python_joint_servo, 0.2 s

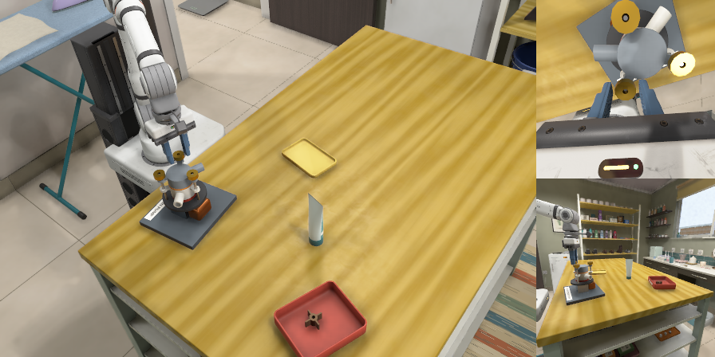R joints 28 -5 111 0 74 166, 386 -172 170, 0 0 -100, -25 -97 0, 37. Torso joints 459. Camera 1236 -738 1025, -49 52 -70, 77 63 -7
arm.servo_j([0.486, -0.093, 1.941, 0.001, 1.289, 2.905])
arm.gripper.move(0.037)
torso.move(0.459)

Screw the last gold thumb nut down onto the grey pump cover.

arm.servo_j([0.486, -0.092, 1.938, 0.001, 1.291, 2.870])
arm.gripper.move(0.043)
